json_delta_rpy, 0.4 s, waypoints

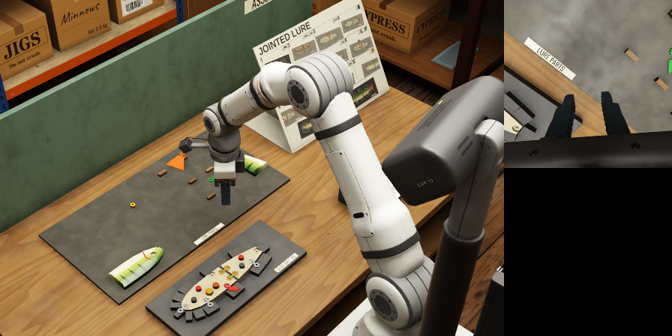R 593 -72 84, -1 0 -100, 71 -71 -1, 31. Base. Camera -351 843 1312, 52 -55 -66, -73 -69 0

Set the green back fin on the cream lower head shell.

{"arm": {"position": {"x": 106.6, "y": -86.7, "z": -28.3}, "rotation": {"roll": 0.2, "pitch": -0.3, "yaw": 7.1}}}
